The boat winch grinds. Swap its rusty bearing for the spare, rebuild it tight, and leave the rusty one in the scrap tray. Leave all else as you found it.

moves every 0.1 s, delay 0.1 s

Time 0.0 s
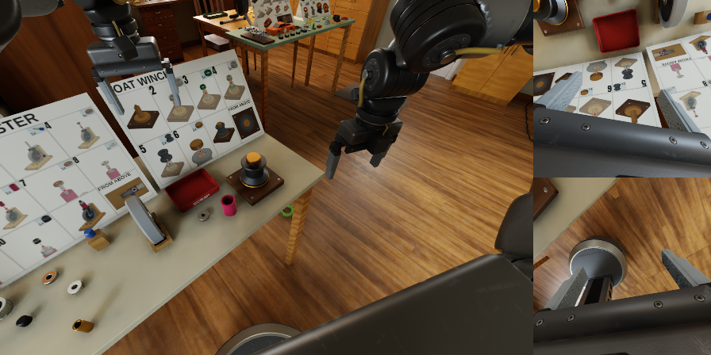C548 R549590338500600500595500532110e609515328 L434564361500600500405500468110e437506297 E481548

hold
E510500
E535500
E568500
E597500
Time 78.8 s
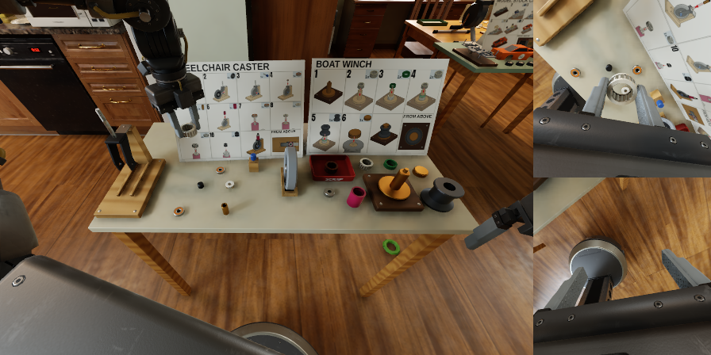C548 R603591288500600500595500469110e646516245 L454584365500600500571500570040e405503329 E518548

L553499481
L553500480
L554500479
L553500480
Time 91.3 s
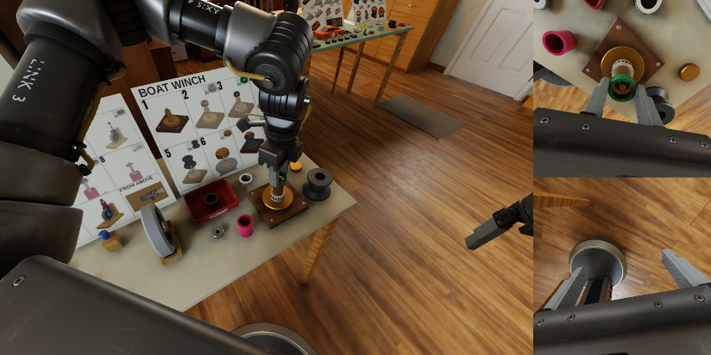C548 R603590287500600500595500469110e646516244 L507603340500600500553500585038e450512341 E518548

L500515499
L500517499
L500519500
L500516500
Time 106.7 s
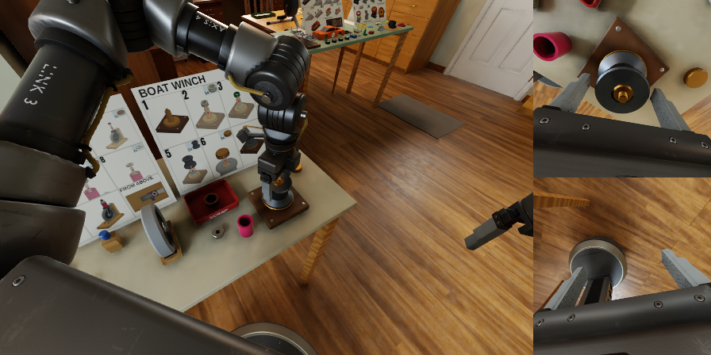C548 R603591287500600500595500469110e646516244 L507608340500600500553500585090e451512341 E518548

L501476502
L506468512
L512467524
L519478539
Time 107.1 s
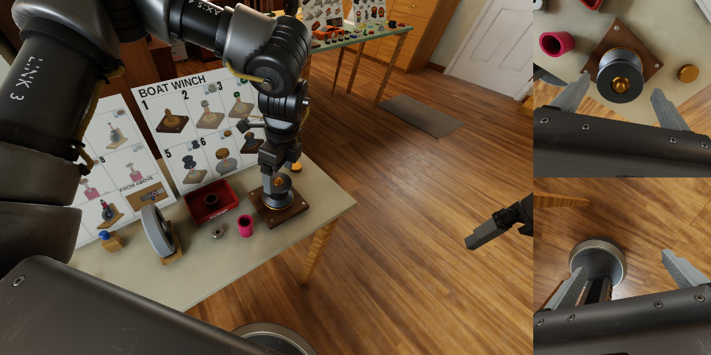C548 R603591288500600500595500469110e646516245 L508599343500600500553500585090e451507338 E518548

L524491550e530502495
L526502555e539509496
L526507555
L522521547
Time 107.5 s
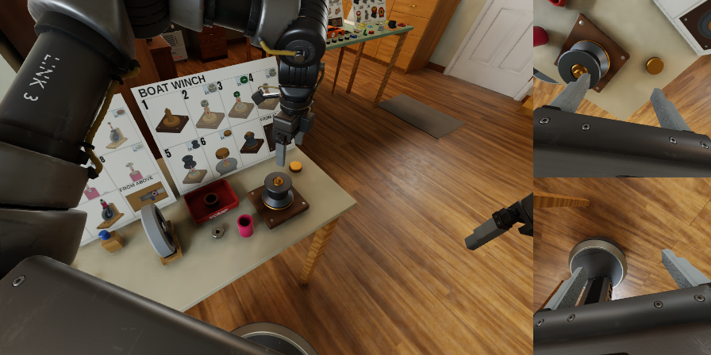C548 R603591287500600500595500469110e646515244 L517595362500600499553501585090e465509336 E518548

L517537536
L509549522
L504550510
L500540502
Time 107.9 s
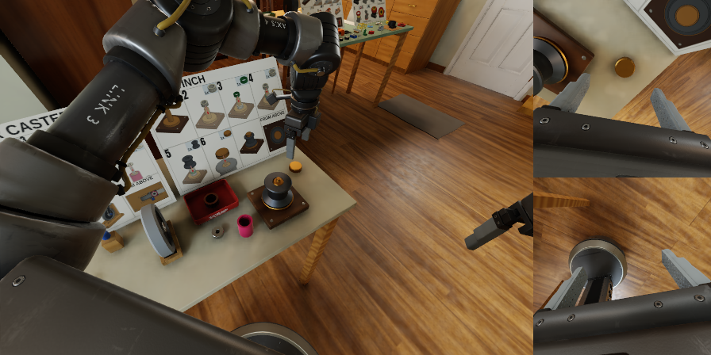C548 R603591287500600500595500469110e645516244 L523610375500600499553501585090e474523339 E518548

L500526499
L499512500
hold
L500501500
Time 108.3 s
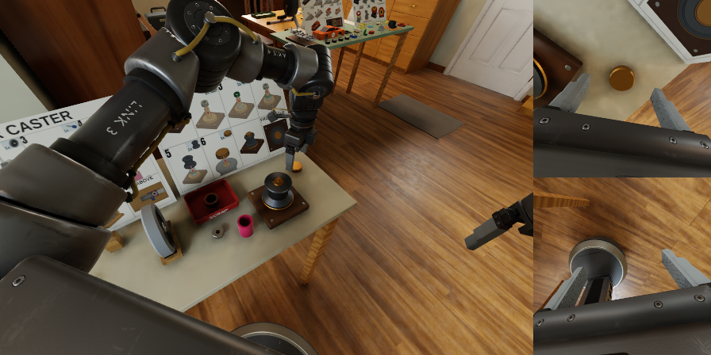C548 R603591287500600500595500469110e646516244 L523619375500600500553500585090e475528340 E518548

hold
hold
L500508500
L500516500
L500520500
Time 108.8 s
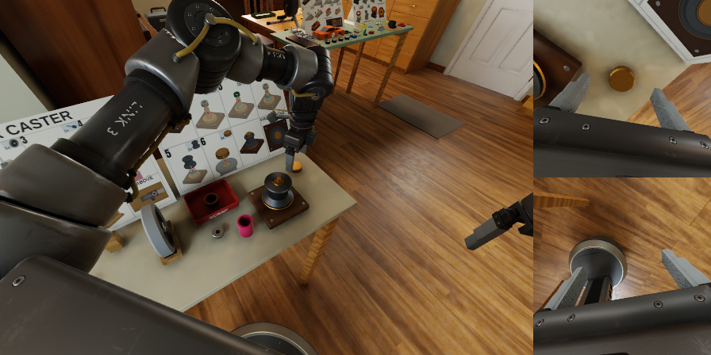C548 R603591288500600500595500469110e646516245 L523621375500600500553500585090e475530341 E518548

L500516500
L500509499e499511503
L499503500e498506502
hold
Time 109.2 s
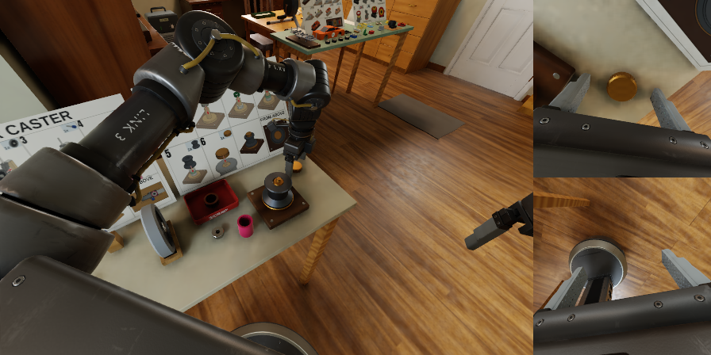C548 R603591287500600500595500469110e646516244 L524626375500600500553500585090e475534342 E518548

hold
hold
L500500499500500500460
L500500500500500500460
L500500500500500500460
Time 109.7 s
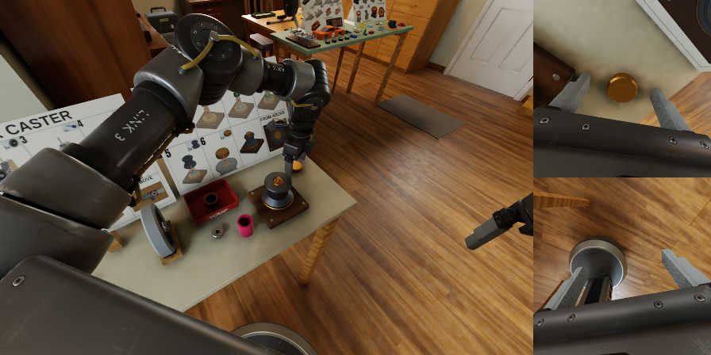C548 R603590287500600500595500469110e646516244 L523626375500600500553500585086e475534342 E518548

L500500500500500500460
L500500499500500500460
L500500500500500500460
L500500500500500500460
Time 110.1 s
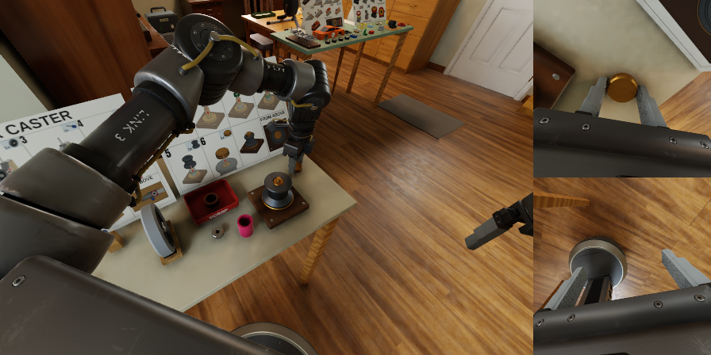C548 R603590287500600500595500469110e646516244 L523626375500600500553500585041e475534342 E518548

L500500500500500500490
L500493500500500500490
L500482500500500500490
L500466500
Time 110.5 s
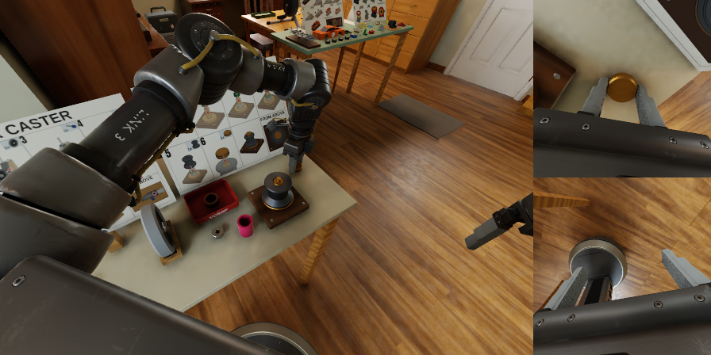C548 R603591287500600500595500469110e646515244 L523624375500600500553500585041e475532341 E518548

L500452500
L498443496
L496441490
L489450477
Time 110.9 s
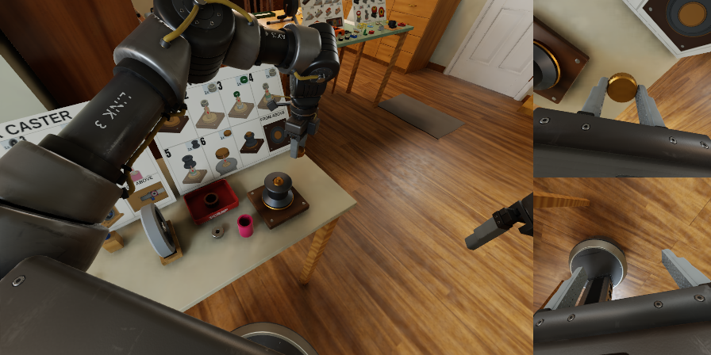C548 R603591287500600500595500469110e646516244 L523603374500600500553500585041e472519338 E518548

L482466462e465467497
L476482451e457475501
L474493445e458484503
L475499445e464491503
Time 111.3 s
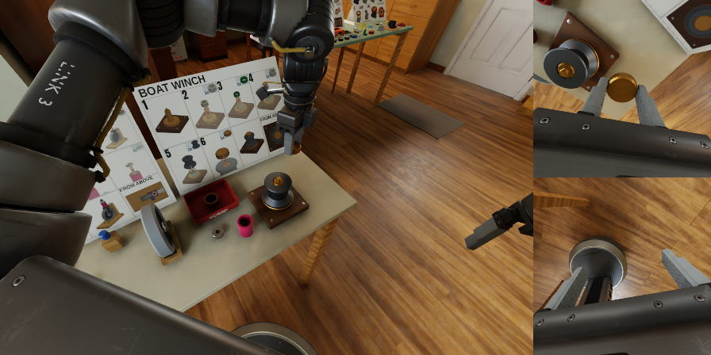C548 R603591287500600500595500469110e646516244 L515594357500600501553499585041e457509338 E518548

L477503449e470496503
L482507460e480500503
L489512476
L496512490
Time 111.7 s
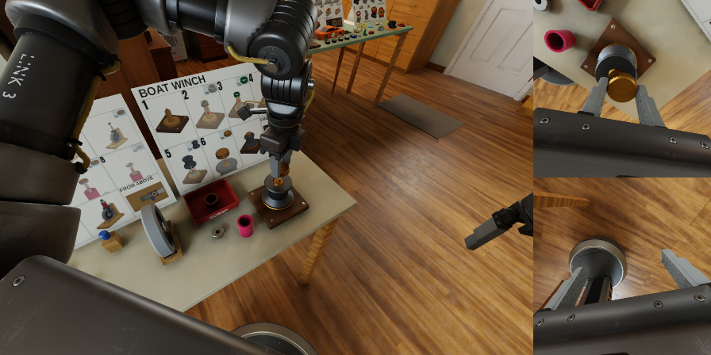C548 R603591288500600500595500469110e646516245 L508597341500600501553499585041e449509339 E518548

L499508497
hold
hold
hold
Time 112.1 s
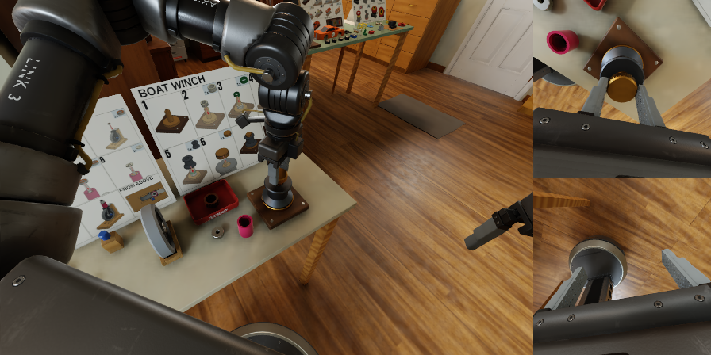C548 R603591287500600500595500469110e646516244 L507599340500600500553500585041e449510340 E518548

L500502500
L500506501
L500507501
L499506500500504500500
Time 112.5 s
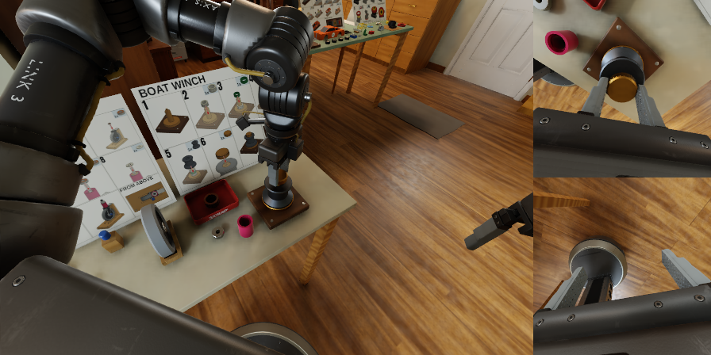C548 R603591287500600500595500469110e646516244 L507601340500600500553500585041e449511340 E518548

L499503499500523500500
L500501499500543500500
L500501499500556500500e502492496
L500501499500560500500
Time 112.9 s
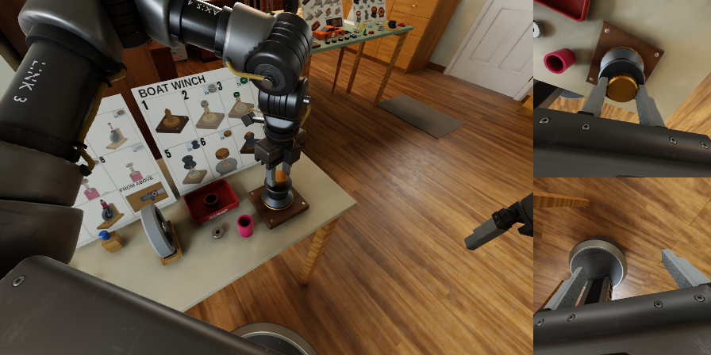C548 R603591287500600500595500469110e646516244 L507602341500600500586500551041e449510340 E518548

L500501499500560500500
L499501499500560500500e501492495
L499501499500560500500
L499501499500560500500
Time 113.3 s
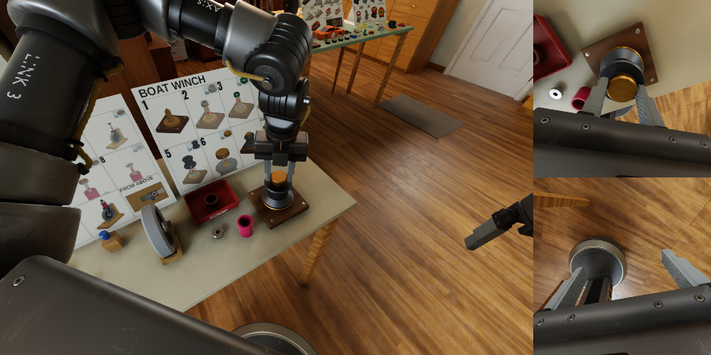C548 R603591287500600500595500469110e646516244 L507601341500600500596500472041e450507338 E518548

L499501499500559500500e502492495
L499501499500559500500
L499501499500559500500
L499501499500560500500e503492495
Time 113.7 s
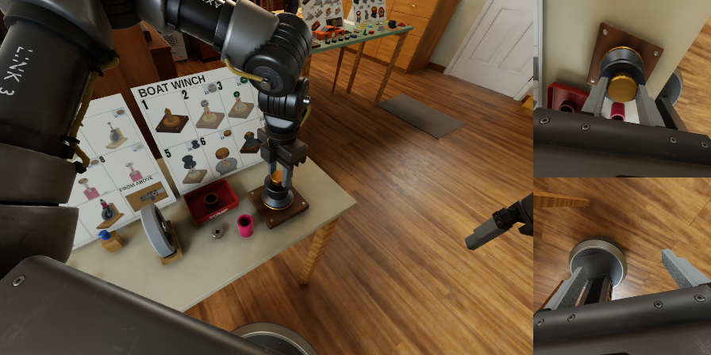C548 R603591287500600500595500469110e646516244 L507601341500600500547500412041e451504336 E518548

L499501499500560500500
L499501499500559500500
L499500499500559500500e505492494
L499500499500560500500
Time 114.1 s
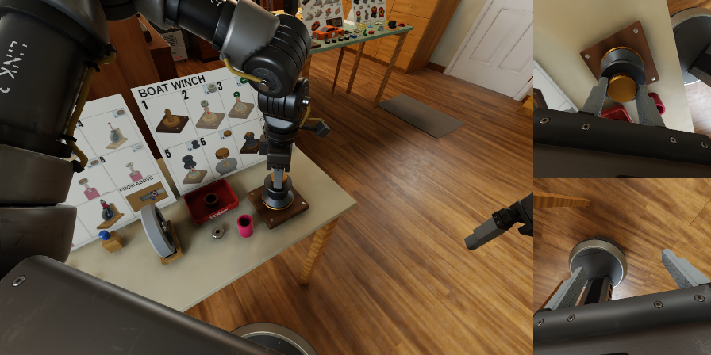C548 R603591287500600500595500469110e646516244 L507602340500600500468500405041e452501334 E518548

L499501500500560500500
L499500500500560500500
L499500500500560500500e503499498
L499500500500556500500
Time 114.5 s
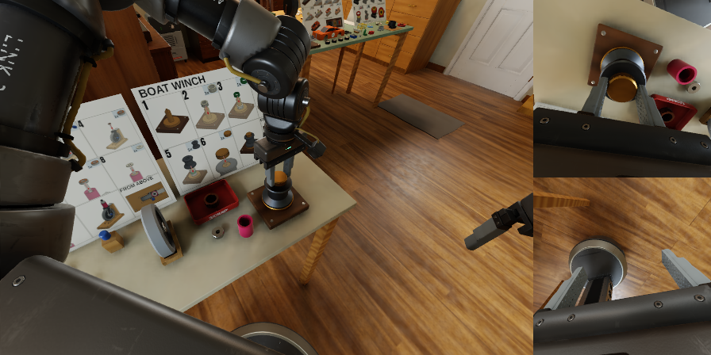C548 R603591287500600500595500469110e646516244 L507602341500600500409500459041e454499332 E518548

L499500500500536500500
L499500500500516500500
hold
hold
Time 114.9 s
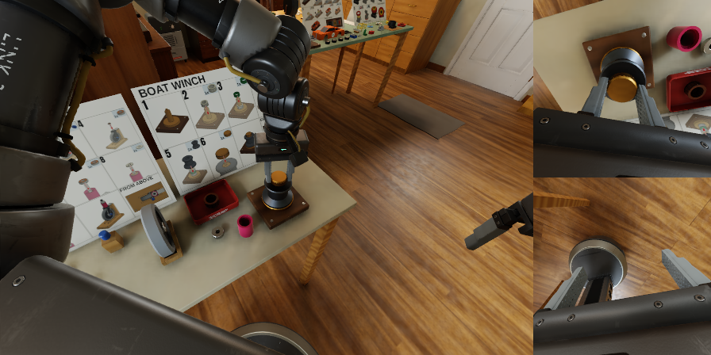C548 R603591287500600500595500469110e646516244 L507602340500600500400500490041e454498332 E518548

L499501500500500500510
hold
hold
hold
L500500500500496500500
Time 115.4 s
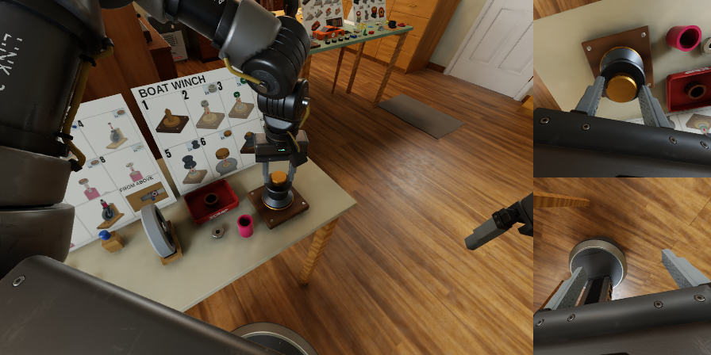C548 R603591287500600500595500469110e646516244 L507602340500600500400500490051e454498332 E518548

L500500499500478500500
L500499500500457500500
L500499500500445500500
L500500501500442500500
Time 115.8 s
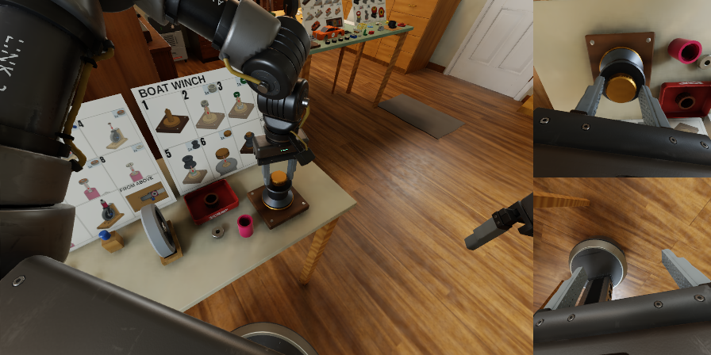C548 R603591287500600500595500469110e646516244 L507602340500600500411500454051e452500334 E518548

L501500500500442500500
L501500500500442500500e498507504
L500500499500441500500
L499500499500441500500
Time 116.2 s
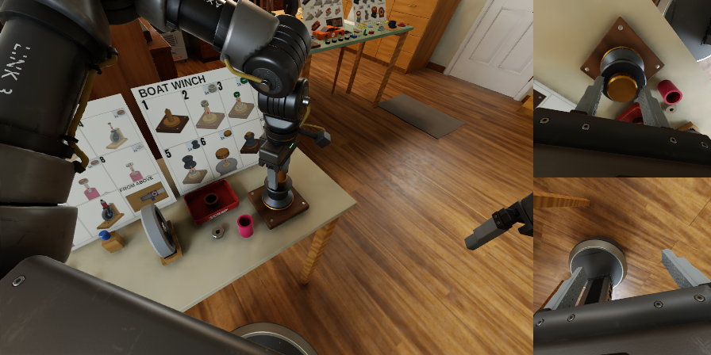C548 R603591287500600500595500469110e646516244 L507602340500600500470500405051e451504336 E518548

L499500500500442500500
L500500500500442500500
L500500500500441500500e500506504
L500499500500442500500
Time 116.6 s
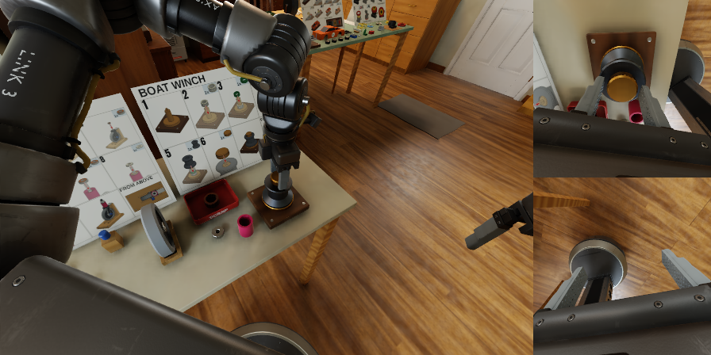C548 R603590287500600500595500469110e646515244 L507602340500600500547500412051e450507338 E518548

L500499500500442500500
L500500500500442500500
L500500500500441500500e499507503
L500500500499441500500
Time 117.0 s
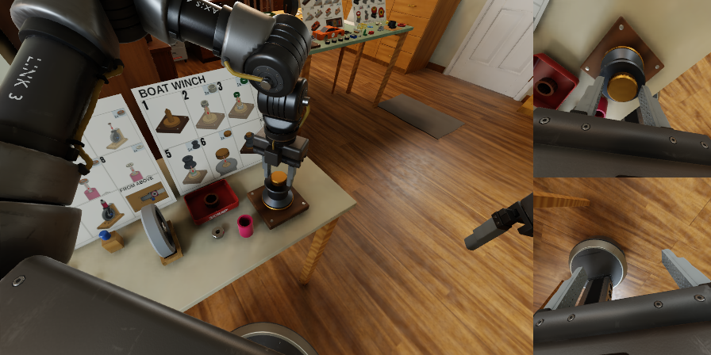C548 R603591287500600500595500469110e646516244 L507602340500600500596500472051e449510340 E518548

L500500499499442500500
L500500500500442500500
L500500500500442501500e501505503
L500500500500441501500e502498499
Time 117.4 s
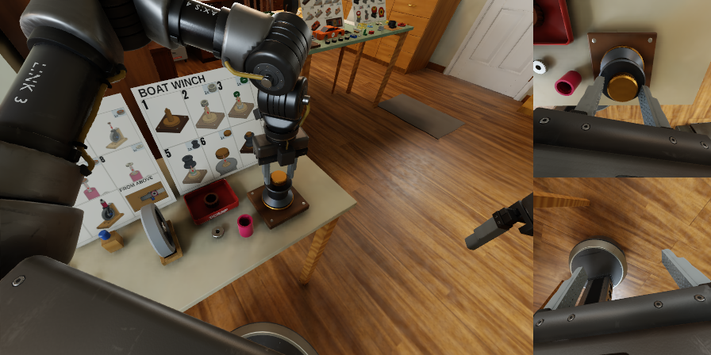C548 R603590287500600500595500469110e646515244 L507602340501600500587499549051e448513341 E518548

L500500500500442500500e502494497
L500500500500442500500
L499500500500441500500
L499500500500441500500e500500500
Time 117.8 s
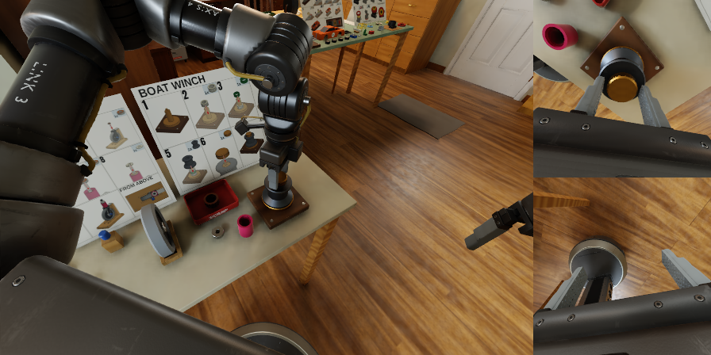C548 R603591288500600500595500469110e646516245 L507602341500600500526500596051e449513342 E518548

L500500500500441500500e501494497
L500499499500445500500
L500499499500464500500
hold
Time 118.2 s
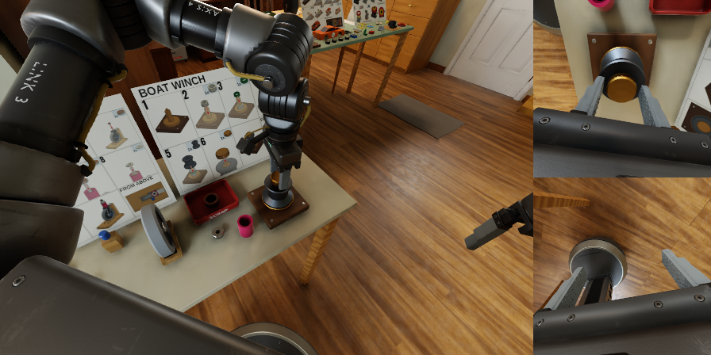C548 R603591288500600500595500469110e646516245 L507602340500600500453500588051e449512341 E518548

hold
hold
L500500500500500500500
L500500500500500500460
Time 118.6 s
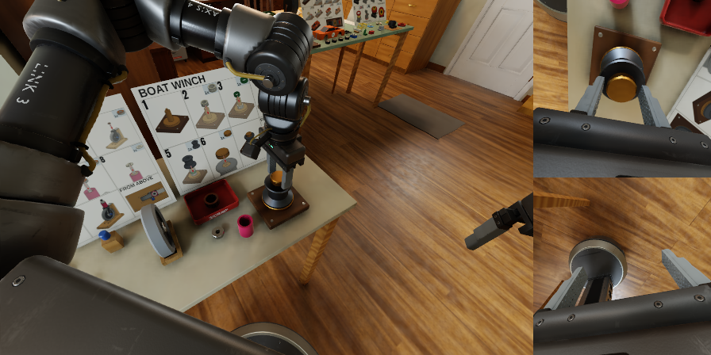C548 R603591287500600500595500469110e646516244 L507602340500600500447500585051e449513341 E518548

L500500500500500500460
L500500500500500500460
L500500500500500500460
L500500500500500500490
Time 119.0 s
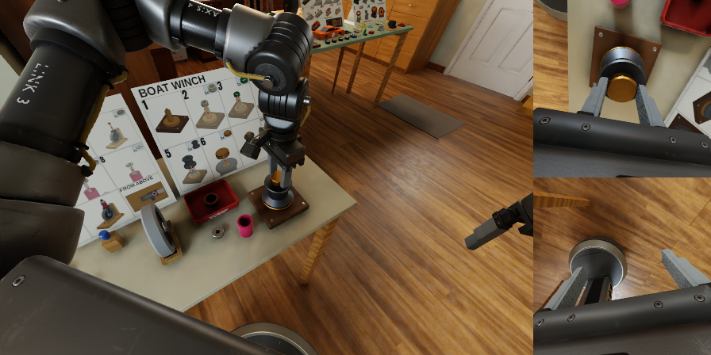C548 R603591287500600500595500469110e646516244 L507602340500600500447500585041e449513341 E518548

L500500500500500500490
L500500500500512500490
L500500500500532500500e501494497
L500500500500549500500
L500500500500556500500
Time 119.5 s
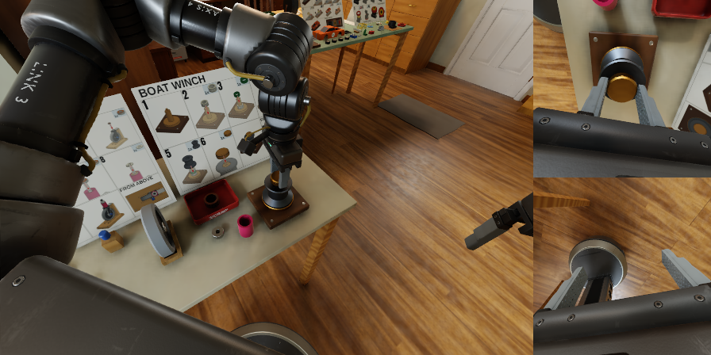C548 R603591287500600500595500469110e646516244 L507602341500600500481500598041e449511340 E518548

L500500500500556500500e502492496
L500500500500557500500
L500500499500557500500
L500500499500557500500e502492495
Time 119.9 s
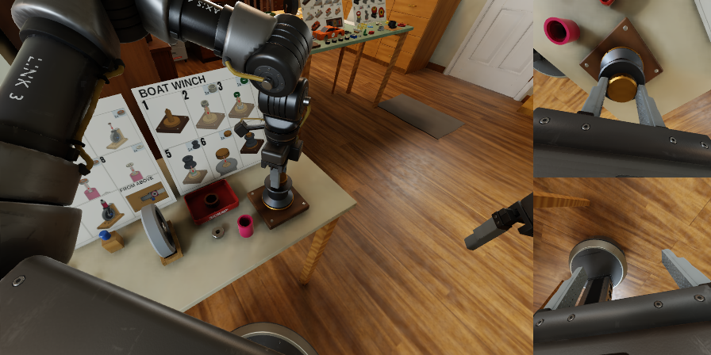C548 R603591287500600500595500469110e646516244 L507602341500600500555500584041e450509339 E518548

L500500499500557500500
L500500499500558500500
L500500499500557500500e502492495
L500500499500556500500
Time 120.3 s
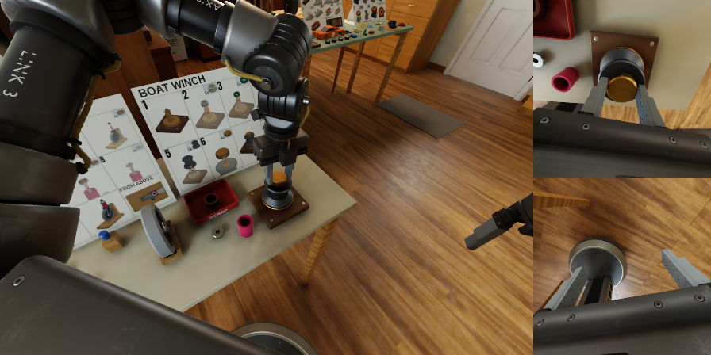C548 R603591287500600500595500469110e646516244 L507602341500600500598500522041e451505337 E518548

L500500499500557500500
L499500499500556500500e503492495
L499500499500557500500
L499500499500557500500
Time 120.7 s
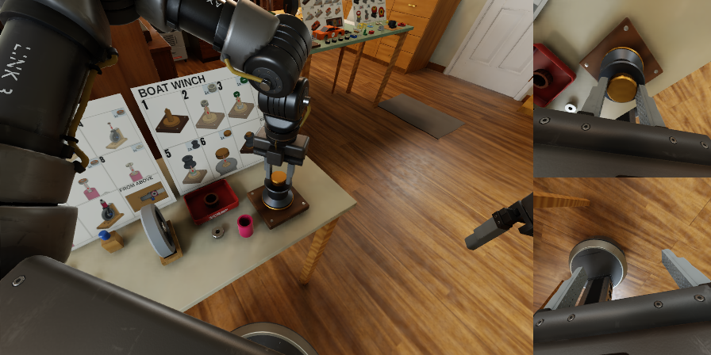C548 R603591287500600500595500469110e646516244 L507602341500600500585500447041e452502335 E518548

L499500499500557500500e504492494
L499500499500557500500
L499500499500557500500
L499500499500557500500
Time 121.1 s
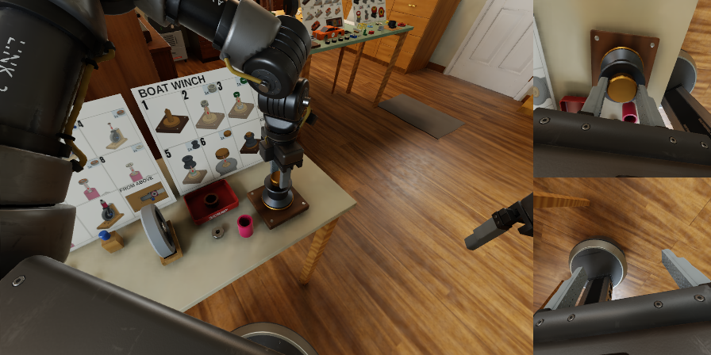C548 R603591287500600500595500469110e646516244 L507602341500600500523500403041e453499333 E518548

L499500499500557500500
L499500499500557500500e501500499
L499500500500556500500
L499500500500556500500e500500500
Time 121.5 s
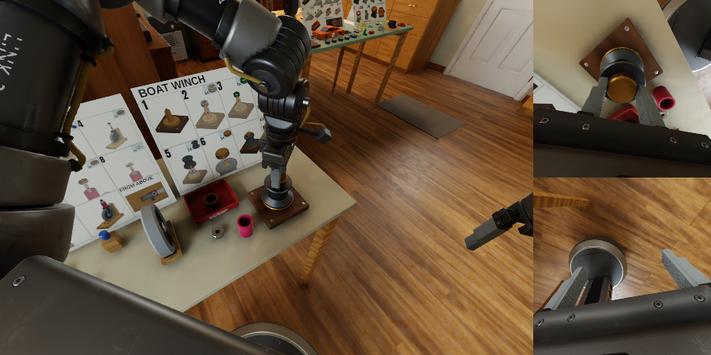C548 R603591287500600500595500469110e646516244 L507602340500600500449500414041e454498332 E518548

L499500500500556500500e500501501
L499500500500557500500
L499500500500545500500
L499500500500525500500
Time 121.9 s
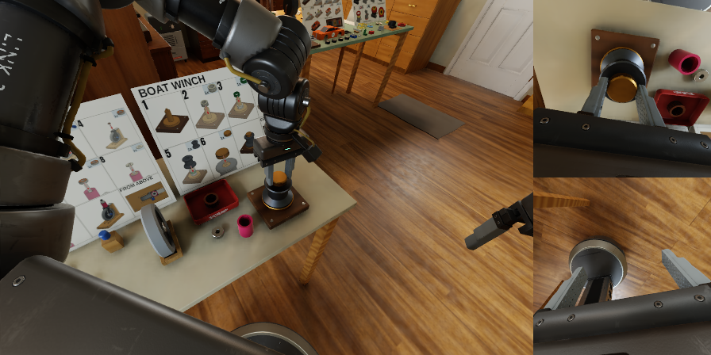C548 R603591287500600500595500469110e646516244 L507602340500600500405500470041e454498332 E518548

hold
hold
hold
L499500500500500500510
hold
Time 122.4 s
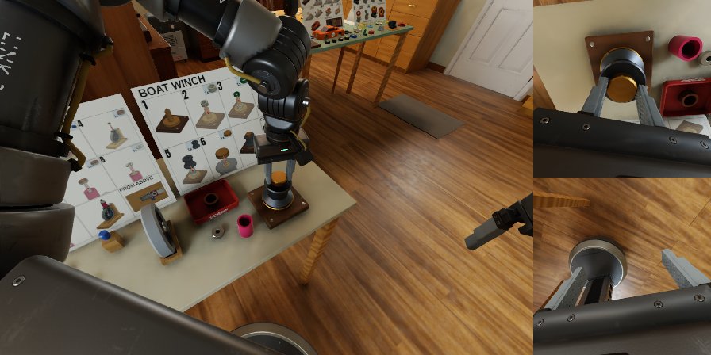C548 R603591287500600500595500469110e646516244 L507602340500600500403500477041e454498332 E518548

hold
hold
L500500500500489500500
L501500500500468500500
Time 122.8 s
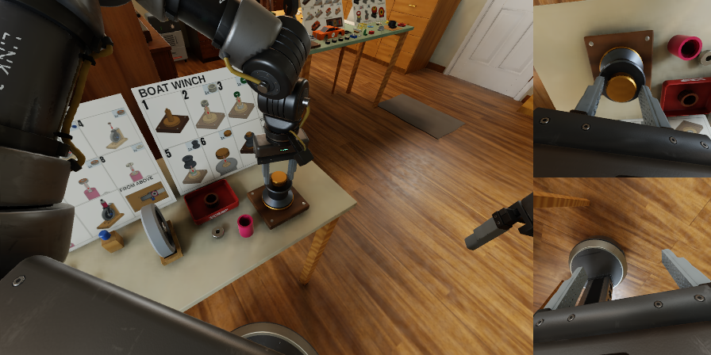C548 R603591287500600500595500469110e646516244 L507602340500600500404500472051e454498332 E518548

L500500500500451500500
L500500500500444500500
L499499500500443500500
L500500500500443500500e498506504
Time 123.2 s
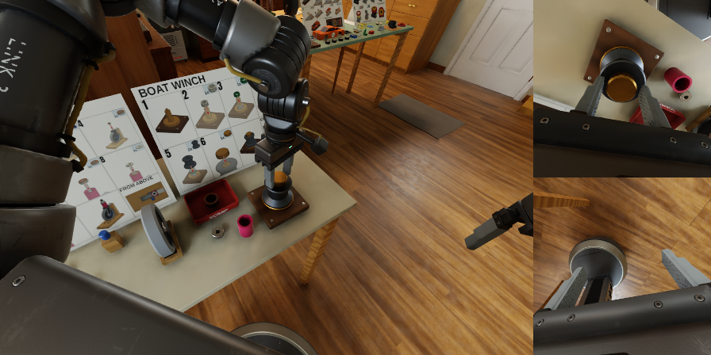C548 R603591287500600500595500469110e646516244 L507602340500600499445500417051e452501334 E518548

L500500500500443500500
L500500500500444500500
L500500500500443500500
L500500500500443501500
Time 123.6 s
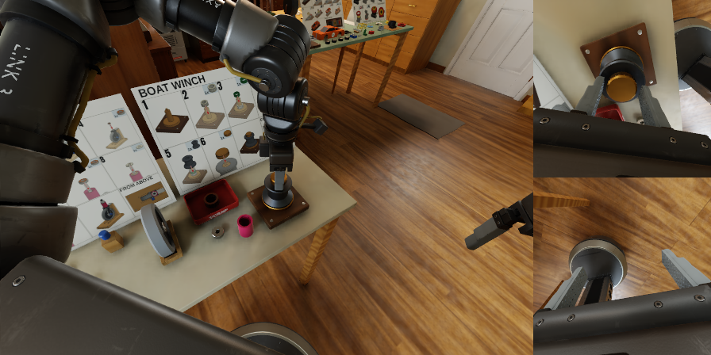C548 R603591287500600500595500469110e646516244 L507602340500600500519500402051e451504336 E518548

L500500500500443501500e499506504
L500500499500443500500
L500500499500443500500
L500500500500443500500
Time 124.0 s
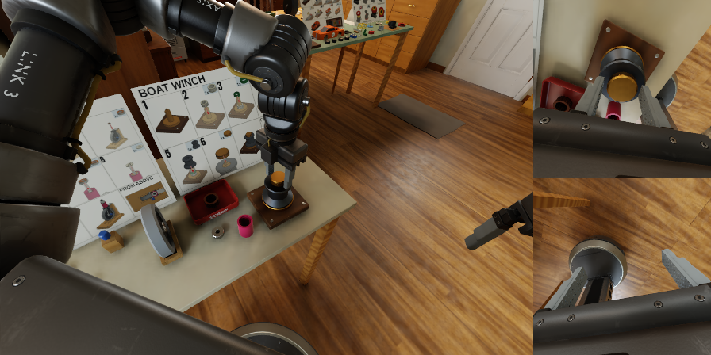C548 R603591288500600500595500469110e646516244 L507602340500600500582500443051e450507338 E518548

L500500501500444500500e499506503
L500500500500443500500
L500499499500443500500
L500500499500443500500
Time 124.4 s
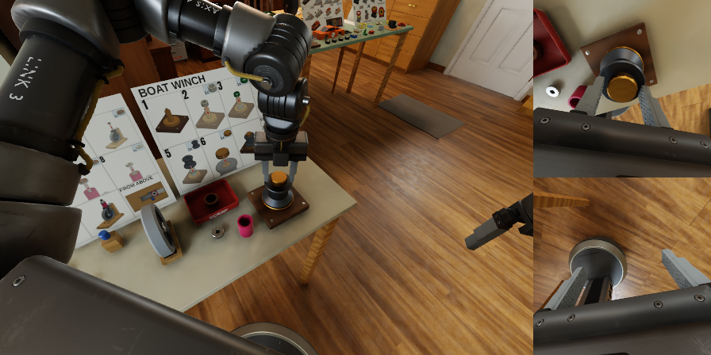C548 R603591287500600500595500469110e646516244 L507602340501600500599499517051e449510340 E518548

L500500500500443500500e500506503
L499500501500444501500
L500500500500443500500
L500500500500443500500e501500500
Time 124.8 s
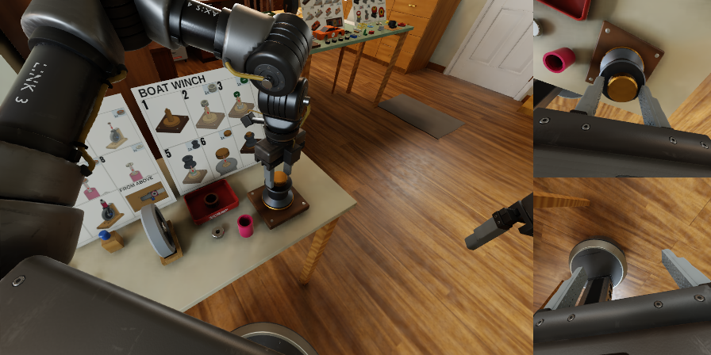C548 R603591287500600500595500469110e646516244 L507602340500600500559500581051e449513341 E518548

L500500500500443500500e500495498
L500499500500443500500
L500500499500443500500e500504502
L500500500500443500500e500501501
